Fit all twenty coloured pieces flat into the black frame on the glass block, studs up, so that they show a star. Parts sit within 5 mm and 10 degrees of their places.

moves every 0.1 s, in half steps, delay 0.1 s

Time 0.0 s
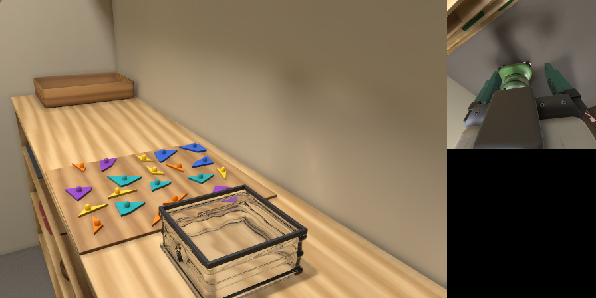C522 R420544299500600500522500403094e417494381

hold
B501500501
B505501503
R500500500 B510503507
B515504510
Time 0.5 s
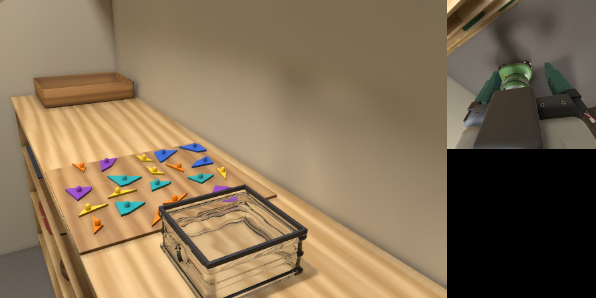C522 R422544301500600500523500403094e418494382

B519505513
B523507516
B527508519
B530509521
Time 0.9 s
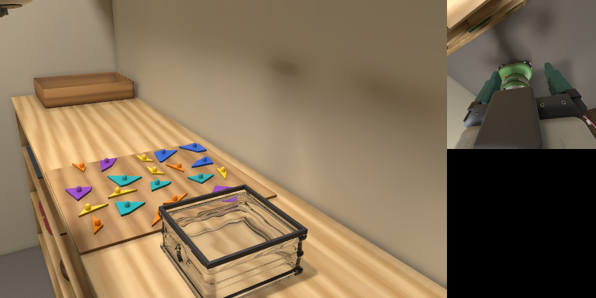C522 R430544313500600500527500404094e422494392

B533510523
B536511525
B537511526
B538511526
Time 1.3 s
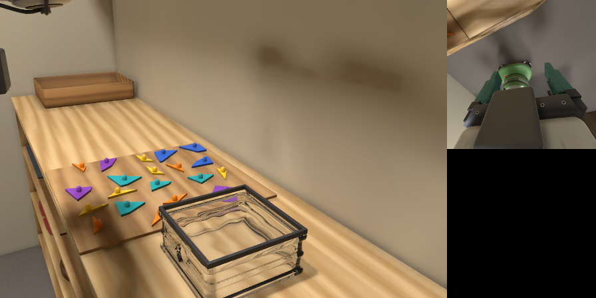C522 R444544333500600500534500406094e429494411

B539512527
B539512527
B538511526
B536510525
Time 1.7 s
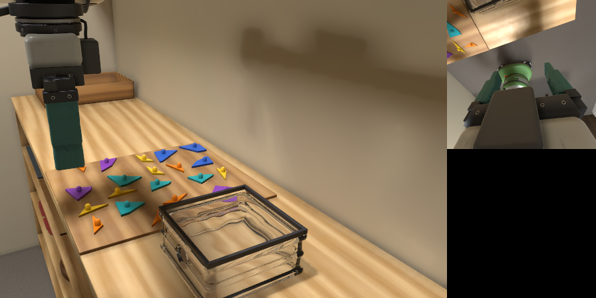C522 R457544357500600500542500409094e436494434

B533510523
B531509521
B528508520
B524507517
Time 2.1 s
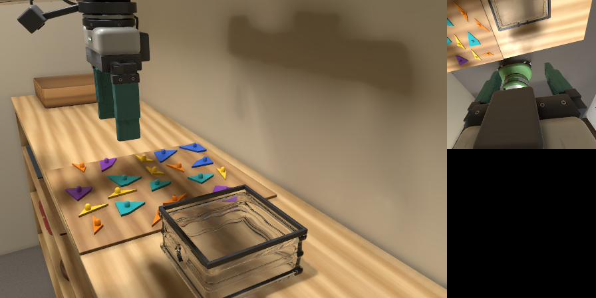C522 R466544378500600500548500412094e440494454

B520506514
B516505511
B511503507
B505501504
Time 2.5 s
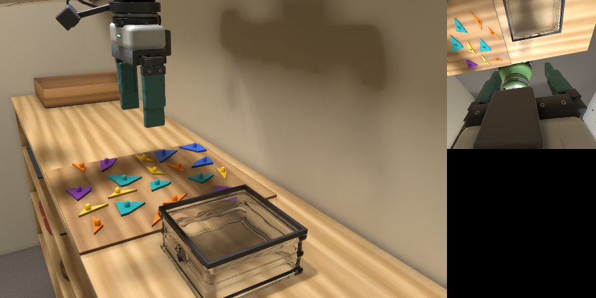C522 R471544391500600500551500414094e442494467

hold
hold
hold
R500502510500500500460
R502506523500498500460
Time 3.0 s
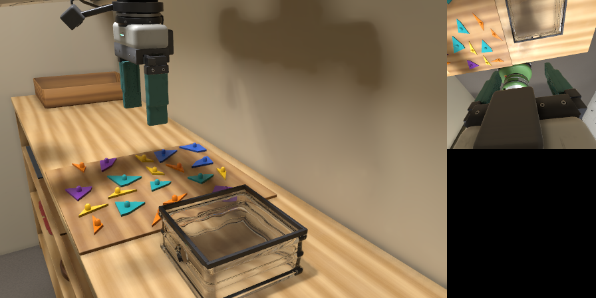C522 R471544392500600500552500414094e442494469

R504514545500496500460
R506522565500496500500
R507530589500496500460
R509536606500494500460e417526553
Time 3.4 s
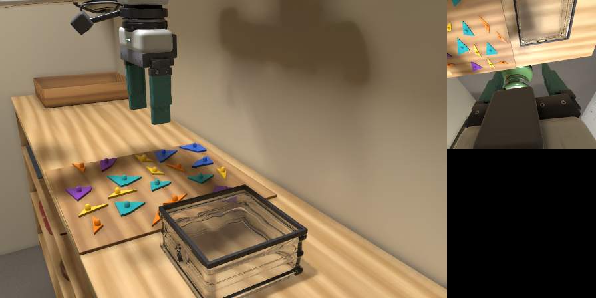C522 R472547401500600500553500415079e435497474

R510540617500494500460e411522548
R510542620500494500461e412524541
R511542621501492498500e420536530
R513540620501492498500e430536522
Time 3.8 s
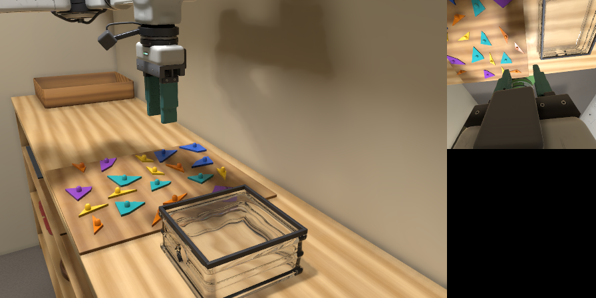C522 R474555424500600499557500418043e417503484

R510544620502494501500
R510544620502494501500
R511544621501492498500
R511544618501492498500
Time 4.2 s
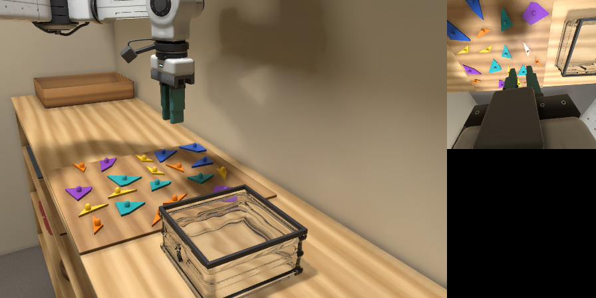C522 R476564450499600500561500421022e403509488

R511546618501494498500e471512504
R511546618501494498500e482522500
R510546620501492498500
R511548618500492500500
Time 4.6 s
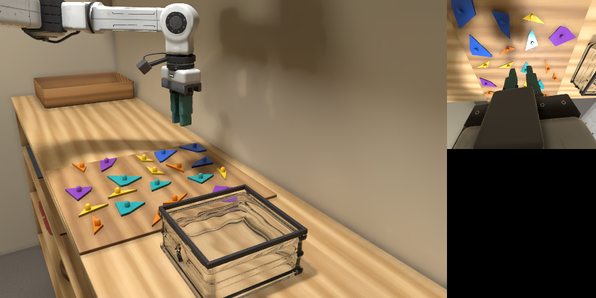C522 R478573472500600500564500423022e396514489

R512548617502494501500
R514550615503494500500
R514552612501494498500
R513552604501494498500
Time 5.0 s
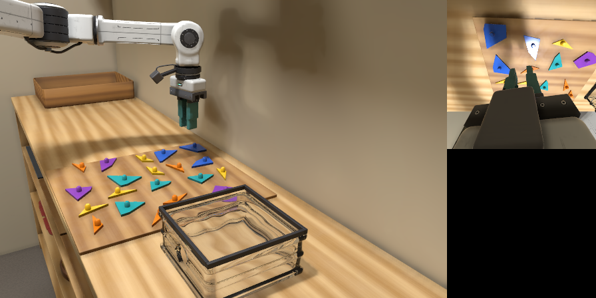C522 R479584498499600499568500427022e399519487

R511552584501494498500
R509548564
R506536536503498500500
R505526512e516504493
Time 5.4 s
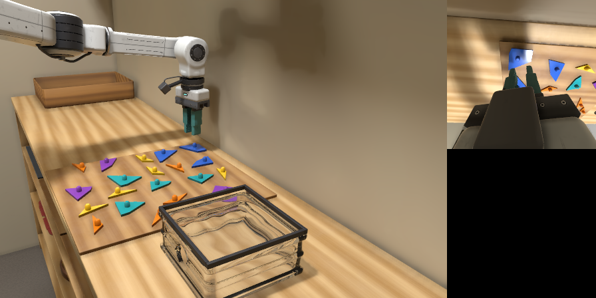C522 R481596520500600499571499430022e408524484

R504512501
hold
hold
hold
R501500498
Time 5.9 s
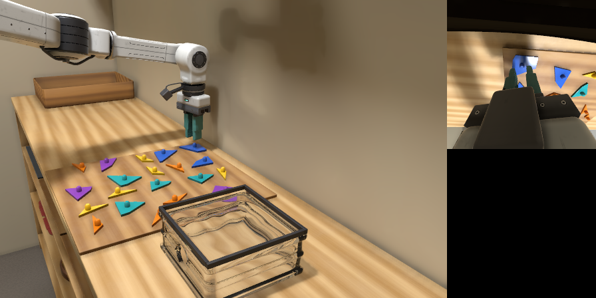C522 R482600521500600500571500430022e410524483

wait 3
R500506500
R503514500
R503520500
R503520500
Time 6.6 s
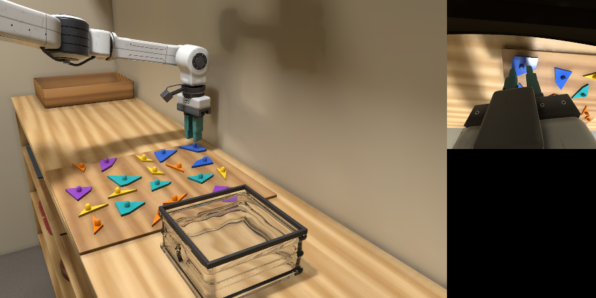C522 R482601521500600500571500430022e411525483

R503518500
R503514500501500498478
R500508500
R499504502
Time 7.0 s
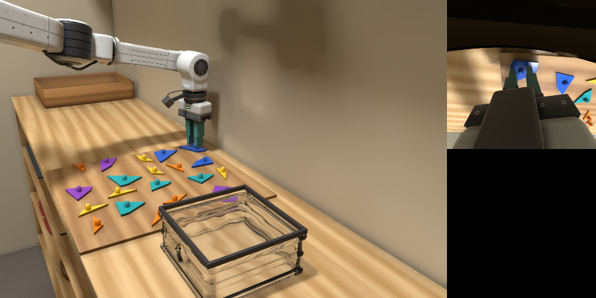C522 R483605521500600500571500430022e413527482

hold
hold
hold
R500490500
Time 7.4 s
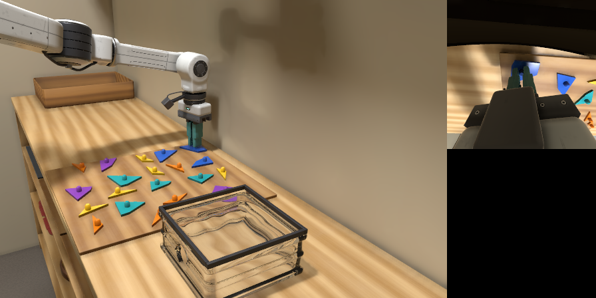C522 R482606522500600500572500430011e412528481

R500476497500502500500
R500458482500512500500
R499446463499526502500
R501442439499542502500e465472518
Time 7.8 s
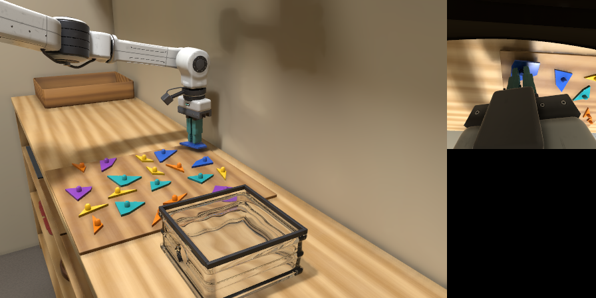C522 R483601520500600501569500428010e410526483

R502446419498556499500e466470519
R500454406500566500500e470478514
R499462403499568502500e478488508
R502468400499570502500e488488505
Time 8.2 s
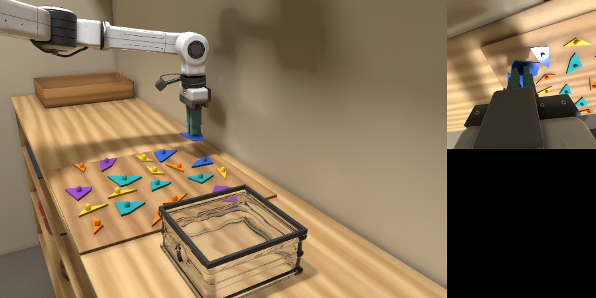C522 R483590505501600501537501407010e403520486

R502470400497570500500e496484505
R502474398499570502500
R502478398499570502500
R502480398500572500500
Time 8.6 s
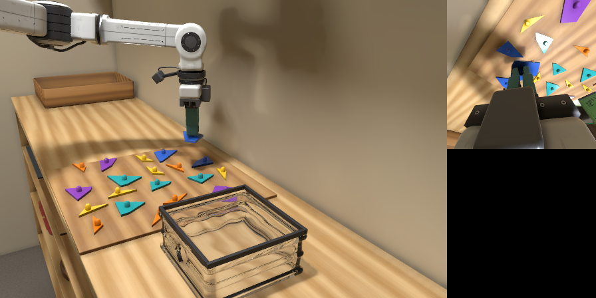C522 R483584487501600500494501400010e401517487

R502480400498572499500e521490497
R502482400499570502500e527486496
R502484400499570502500e535488492
R502486400500570500500e540490489
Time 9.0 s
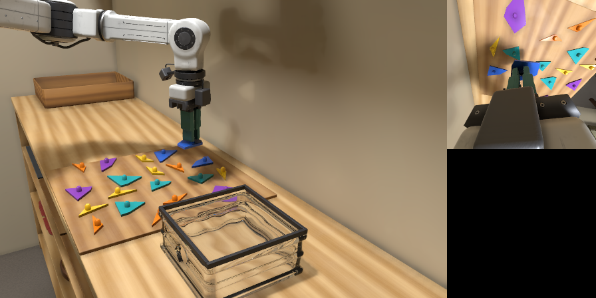C522 R484580462501600500439500421010e405515487

R502488400500570500500e540490489
R502490400500570500500e546492486
R502490400499570502500e552494481
R502492400499570502500e555496478
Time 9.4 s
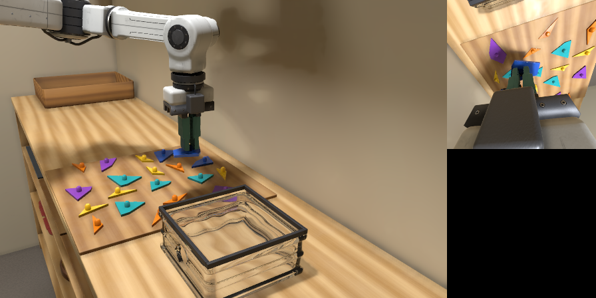C522 R484578444501600500410501456010e414513484

R500494399500570500500e559496473
R500496399500570500500e562496469
R502498400500570500500e566494464
R502502400497568500500e566498458
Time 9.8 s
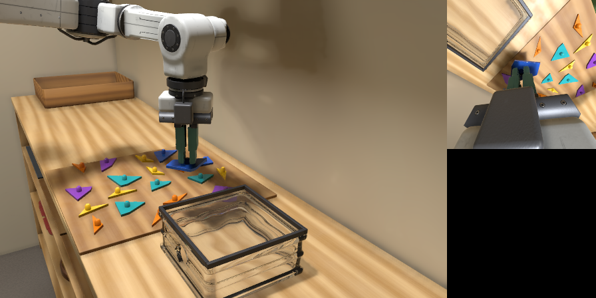C522 R485576423500600500400500507010e427512478

R502504406497566500500
R502508419500558500500
R501514436500546500500
R499516457500528500500
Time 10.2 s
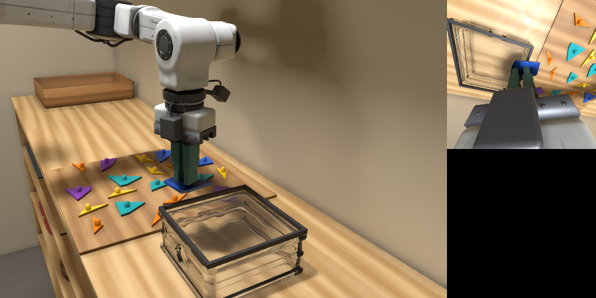C522 R486577400500600500418500557010e441512469

R499516479500514500500
R499510492498506499500
hold
R500498500500500500500
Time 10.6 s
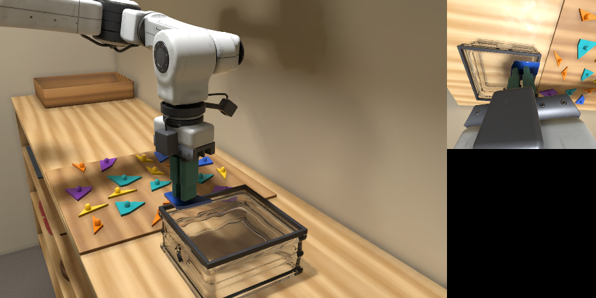C522 R486580394500600499427500569010e444514466

hold
hold
R500500500
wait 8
R500504500
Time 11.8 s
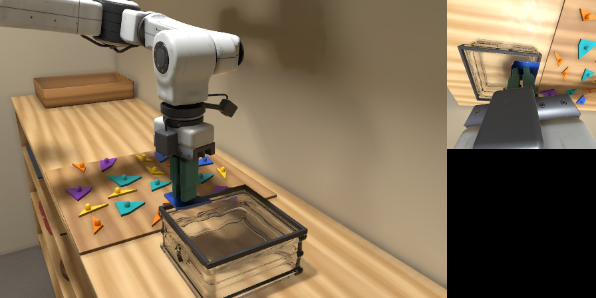C522 R486580394500600499427500569010e444514466

R500508500
R500510500
R500510500
R500512500
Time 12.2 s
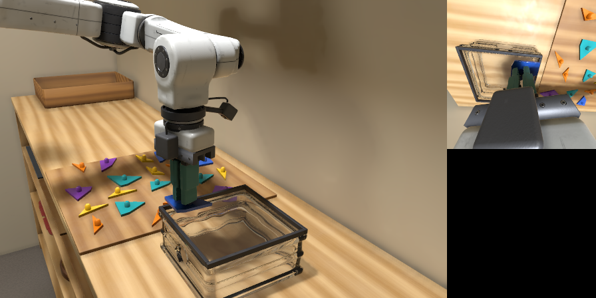C522 R486582394500600499427500569010e444515465

R500512500
R498512499
R498510499
R500510500
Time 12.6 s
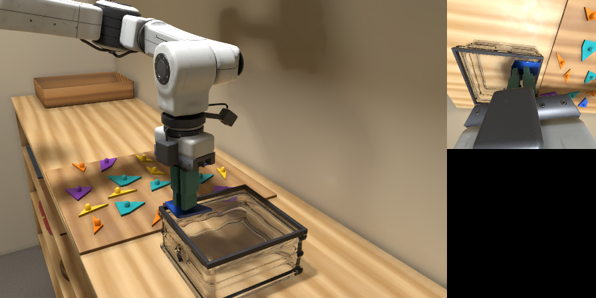C522 R486585394500600499427500569010e444517465

R500510500
R499510502
R496506502
R494504501
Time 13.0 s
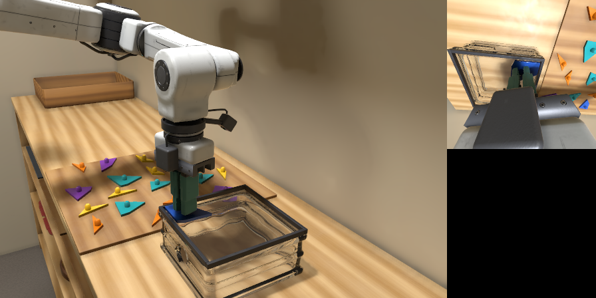C522 R486587395500600499427500569010e444518465

hold
R499502502
R499502502
hold
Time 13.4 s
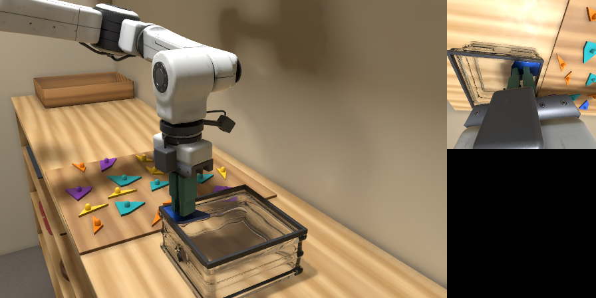C522 R485588395500600499427500569010e443518465

hold
R500500500500500500511
hold
hold
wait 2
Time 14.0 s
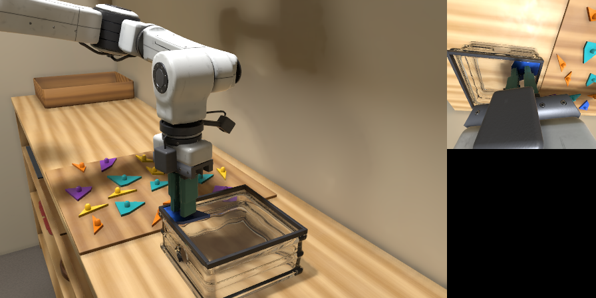C522 R485588395500600499427500569015e443519465

hold
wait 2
R498488499
R497476503e501476506
R491468526e485474518
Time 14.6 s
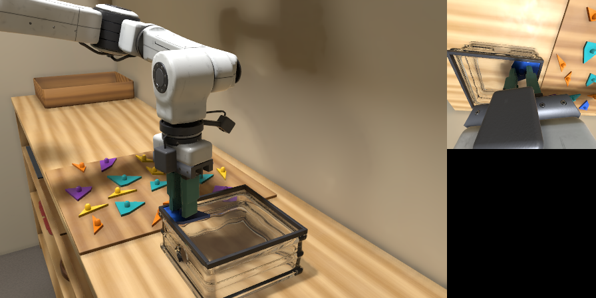C522 R485588395500600499427500569021e443518466

R484466554500498500500e460474539
R473480586500494500500
R465496608500492500500
R460514620500492500500
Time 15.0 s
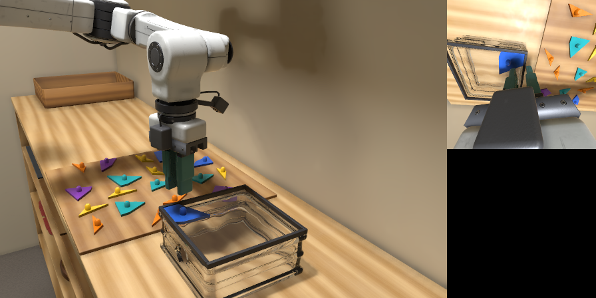C522 R482581405500600500426500567021e435513473

R461522623500492500500e389498556
R459528622502494501500e391496547
R461532623502494501500e394500537
R462542619500492500500e402510525
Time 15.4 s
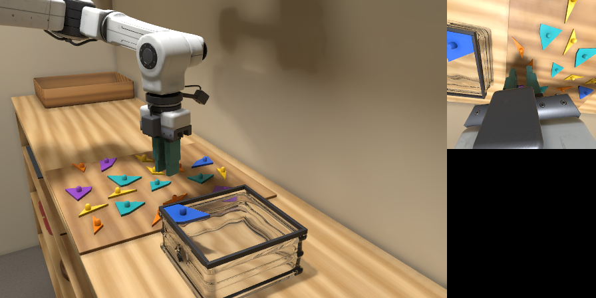C522 R473585431500600500423500563021e412513485

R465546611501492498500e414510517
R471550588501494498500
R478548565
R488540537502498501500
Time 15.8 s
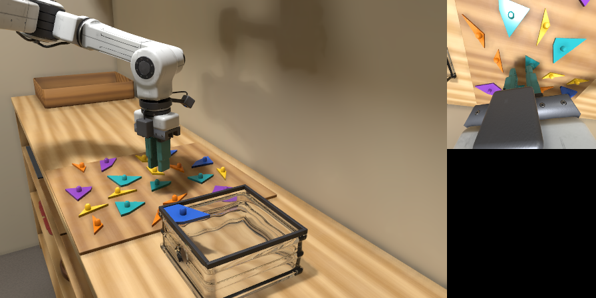C522 R465595454501600500419501559021e393515489

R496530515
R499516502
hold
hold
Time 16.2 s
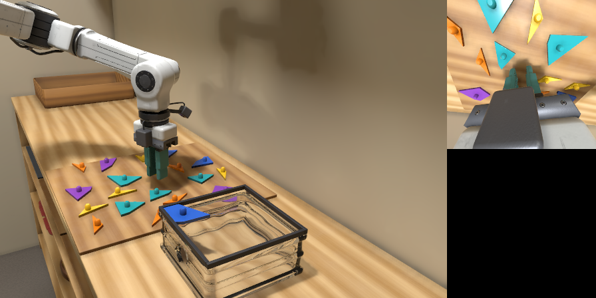C522 R464602459500600500419500559021e391519489

hold
hold
R501492493500498500500
R498482483
R494466469500494500500
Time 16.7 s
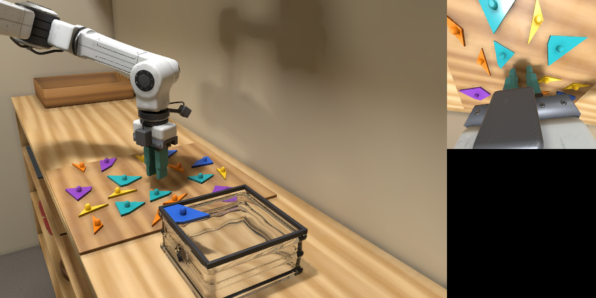C522 R464601458500600500418500558021e391519489

R491450454500492500500
R488436436500488500500
R487430425500486500500
R486440426500488500500e528474500
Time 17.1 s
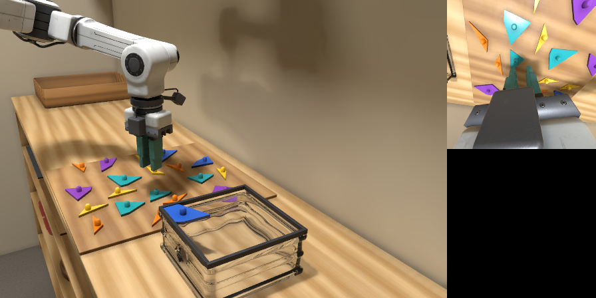C522 R462589447500600501415500552021e392515489

R487460437499490502500e531482497
R493490461499492502500
R498510483
R498514496
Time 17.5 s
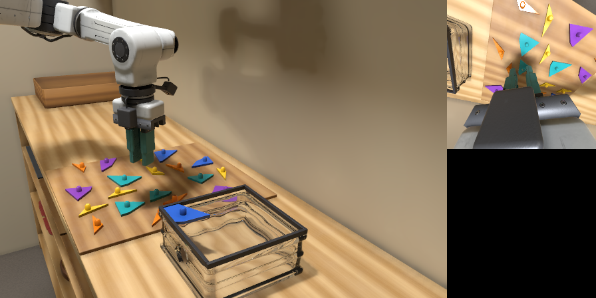C522 R460583436500600500411500546021e398512489

hold
R500500500
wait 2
R502506507500498500500
R507518514500496500500
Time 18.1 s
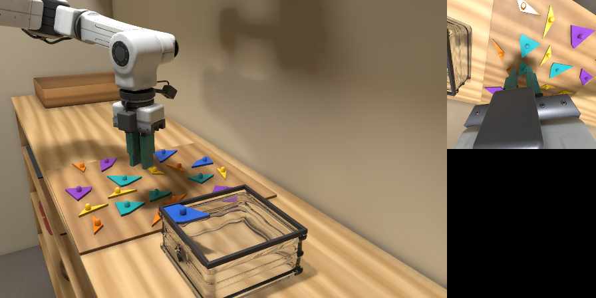C522 R460585436500600500411500546021e398513489

R514534527500492500500
R519548537500490500500
R522556539500490500500
R519558534501490498500
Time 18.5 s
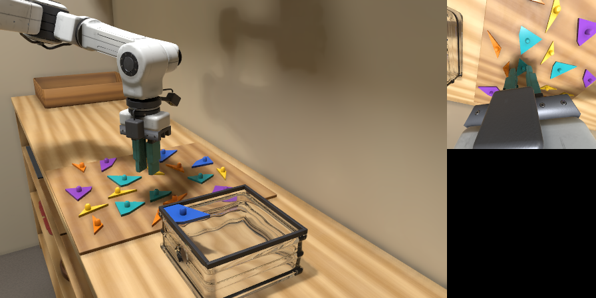C522 R462591441500600500409500541021e397517488

R511546522
R504530511
R500514503500498500500
hold
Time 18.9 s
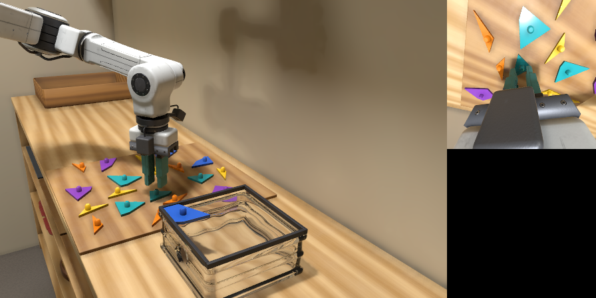C522 R465601446500600500407500537021e396522487

hold
hold
hold
R501506498
R501514498
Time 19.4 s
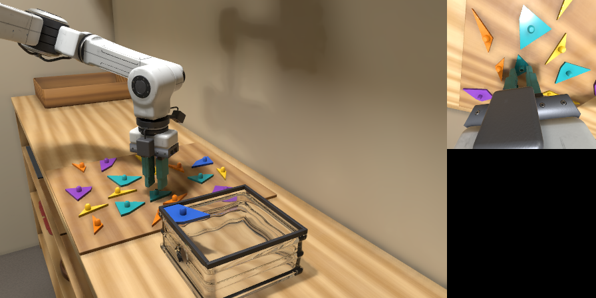C522 R465602446500600500407500537021e396523487

R498518499
R498516499500500500479
R500510500
R500506500
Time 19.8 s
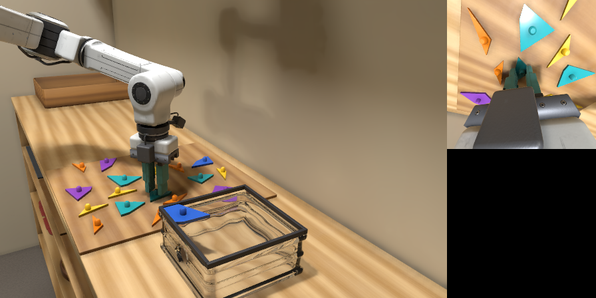C522 R465605446500600500407500537021e396525486

hold
hold
hold
hold
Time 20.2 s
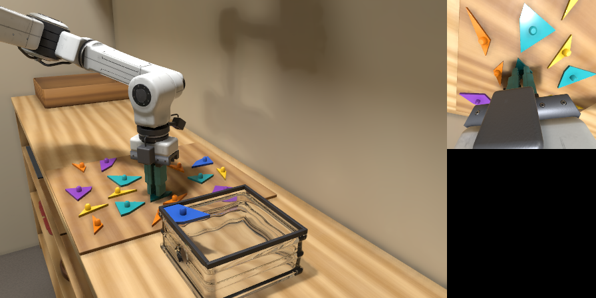C522 R465606446500600500407500537011e397525486

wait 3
R500488500
R501474498e503478505
R503456490500492500500
R508442478500480500500
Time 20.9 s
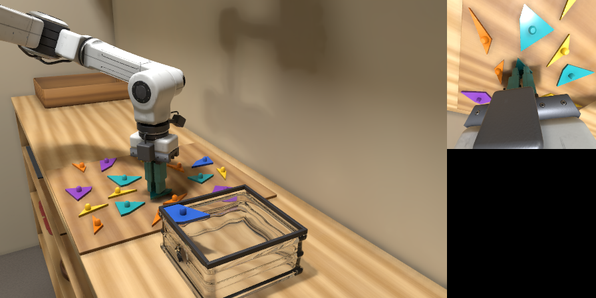C522 R465603446500600500407500536010e397523487

R516434459500460500500
R523434441500444500500
R527444429500436500500
R528454425500432500500e568502481
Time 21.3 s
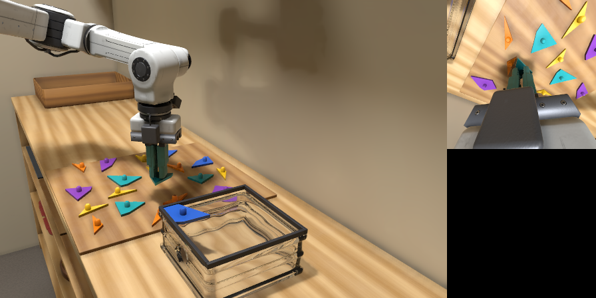C522 R468590438500600500401500510010e403520486

R530462423500428500500e573504475
R531466422500428500500e574506470
R531472422498428499500
R530478423498426499500
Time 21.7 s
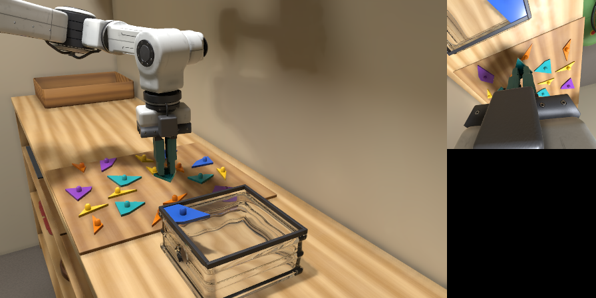C522 R474583424500600501406500466010e418521481

R530482423500426500500
R530486423500426500500
R531490422500428500500e569516445
R530494423498428499500e564512444
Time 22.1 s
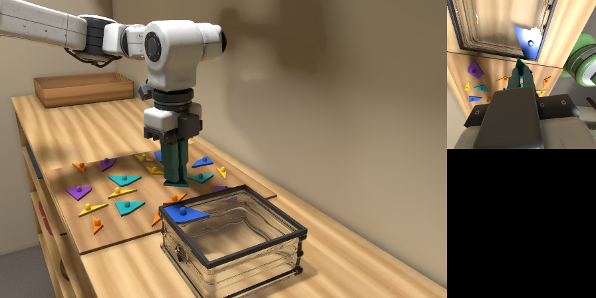C522 R481578407500600500436500423010e433525472

R530500423498428499500e558516442
R527506426498432499500e551520441
R523514438500442500500e541520448
R518522453500454500500
